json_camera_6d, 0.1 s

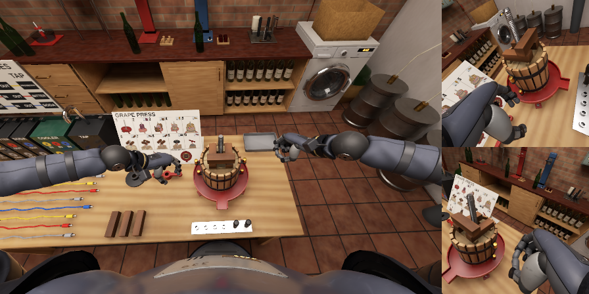R 198 33 596, -38 61 69, -26 -79 55, 0, tips 18 39 106, 20 51 108, 6 44 68, -10 41 61, -21 40 55. L -191 113 646, 13 71 69, -63 59 -50, 42, tips 14 -18 124, 24 -75 125, 7 -75 125, -10 -40 66, -21 -40 59. Base. Head 0 55. Camera 831, 0 -57 -82
{"right": {"position": [0.198, 0.033, 0.596], "rotation": [-0.885, -0.030, -0.464, -0.262, -0.792, 0.551], "gripper": 0.000, "thumb": [0.018, 0.039, 0.106], "index": [0.020, 0.051, 0.108], "middle": [0.006, 0.044, 0.068], "ring": [-0.010, 0.041, 0.061], "little": [-0.021, 0.040, 0.055]}, "left": {"position": [-0.191, 0.113, 0.646], "rotation": [0.769, 0.369, -0.522, -0.627, 0.595, -0.502], "gripper": 0.042, "thumb": [0.014, -0.018, 0.124], "index": [0.024, -0.075, 0.125], "middle": [0.007, -0.075, 0.125], "ring": [-0.010, -0.040, 0.066], "little": [-0.021, -0.040, 0.059]}, "base": [0.000, 0.000, 0.000], "head": [0.000, 0.961]}

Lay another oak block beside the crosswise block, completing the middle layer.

{"right": {"position": [0.198, 0.033, 0.597], "rotation": [-0.885, -0.030, -0.464, -0.262, -0.792, 0.551], "gripper": 0.000, "thumb": [0.017, 0.041, 0.105], "index": [0.019, 0.049, 0.107], "middle": [0.006, 0.044, 0.068], "ring": [-0.010, 0.042, 0.061], "little": [-0.021, 0.040, 0.055]}, "left": {"position": [-0.227, 0.147, 0.664], "rotation": [0.660, 0.470, -0.586, -0.746, 0.498, -0.442], "gripper": 0.042, "thumb": [0.015, -0.018, 0.124], "index": [0.024, -0.075, 0.125], "middle": [0.007, -0.075, 0.125], "ring": [-0.010, -0.040, 0.066], "little": [-0.021, -0.040, 0.059]}, "base": [0.000, 0.000, 0.000], "head": [-0.001, 0.960]}
